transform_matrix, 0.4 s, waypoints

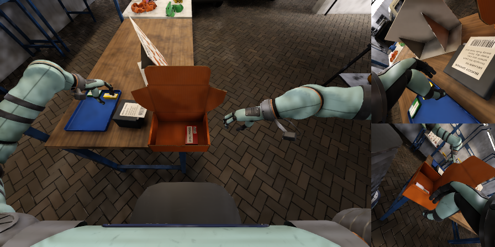R 367 -175 937, 3 13 -99, 25 96 14, 29, tips 13 18 104, 18 60 105, 4 60 105. L 526 348 924, 0 -1 -100, -92 39 0, 44, tips 13 -11 105, 18 -68 105, 4 -68 105. Base. Head 0 50. Camera 142 0 1336, 52 0 -86, 0 -100 0
right matrix: -0.967 0.253 0.030 0.367 0.255 0.958 0.132 -0.175 0.005 0.136 -0.991 0.937; gripper: 0.029; thumb: 0.013 0.018 0.104; index: 0.018 0.060 0.105; middle: 0.004 0.060 0.105
left matrix: -0.388 -0.921 -0.005 0.526 -0.921 0.388 -0.006 0.348 0.008 0.002 -1.000 0.924; gripper: 0.044; thumb: 0.013 -0.011 0.105; index: 0.018 -0.068 0.105; middle: 0.004 -0.068 0.105
base: 0.000 0.000 0.000
head: -0.001 0.881

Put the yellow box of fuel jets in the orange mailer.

right matrix: -0.967 0.253 0.030 0.367 0.255 0.958 0.133 -0.175 0.005 0.137 -0.991 0.937; thumb: 0.012 0.018 0.104; index: 0.017 0.061 0.105
left matrix: -0.105 -0.994 0.000 0.623 -0.994 0.105 0.004 0.414 -0.004 0.001 -1.000 0.905
base: 0.000 0.000 -0.001
